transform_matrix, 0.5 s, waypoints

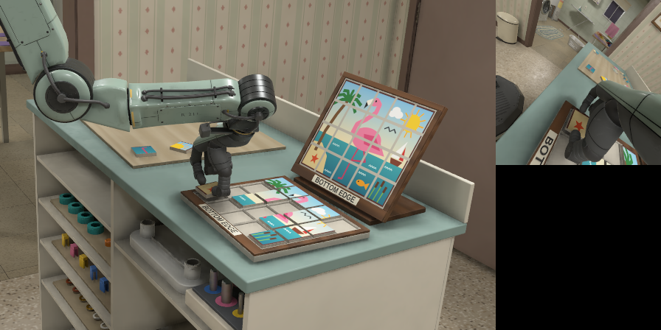R 509 105 31, 0 0 -100, -39 92 0, 27, tips 22 25 130, 22 87 131, 8 54 76, -14 51 68. Base. Camera 377 -1286 611, 14 93 -35, 99 -12 7
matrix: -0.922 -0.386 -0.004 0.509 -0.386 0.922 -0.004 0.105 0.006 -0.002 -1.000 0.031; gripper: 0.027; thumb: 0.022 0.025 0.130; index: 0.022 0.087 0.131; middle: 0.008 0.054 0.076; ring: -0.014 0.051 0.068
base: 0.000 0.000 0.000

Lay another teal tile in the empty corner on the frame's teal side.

matrix: -0.923 -0.385 -0.003 0.510 -0.385 0.923 -0.004 0.105 0.004 -0.003 -1.000 0.018; gripper: 0.012; thumb: 0.022 0.033 0.127; index: 0.024 0.078 0.128
